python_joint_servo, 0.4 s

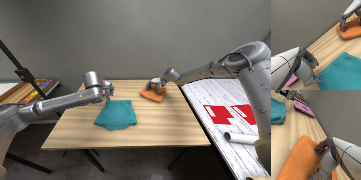R joints 94 47 -131 76 -2 14 111, 749 -166 24, 1 0 -100, 69 73 0, 80, tips 11 3 134, 25 99 136, 7 98 135, -11 94 131. L joints 53 52 -56 124 38 -84 71, 628 158 94, 0 0 -100, -100 9 0, 30, tips 15 -27 134, 24 -74 135, 6 -73 135, -11 -74 131. Torso joints 631. Base. Camera 141 -2 559, 76 -2 -65, -3 -100 0
right.servo_j([1.645, 0.825, -2.282, 1.327, -0.035, 0.247, 1.936])
right.gripper.move(0.080)
right.move_thumb(0.011, 0.003, 0.134)
right.move_index(0.025, 0.099, 0.136)
right.move_middle(0.007, 0.098, 0.135)
right.move_ring(-0.011, 0.094, 0.131)
left.servo_j([0.924, 0.911, -0.983, 2.160, 0.670, -1.472, 1.234])
left.gripper.move(0.030)
left.move_thumb(0.015, -0.027, 0.134)
left.move_index(0.024, -0.074, 0.135)
left.move_middle(0.006, -0.073, 0.135)
left.move_ring(-0.011, -0.074, 0.131)
torso.move(0.631)
base.move(0.000, 0.000, 0.000)

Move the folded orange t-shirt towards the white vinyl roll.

right.servo_j([1.654, 0.832, -2.300, 1.350, -0.029, 0.221, 1.964])
right.gripper.move(0.079)
right.move_thumb(0.010, 0.003, 0.134)
right.move_index(0.025, 0.098, 0.136)
right.move_middle(0.006, 0.097, 0.135)
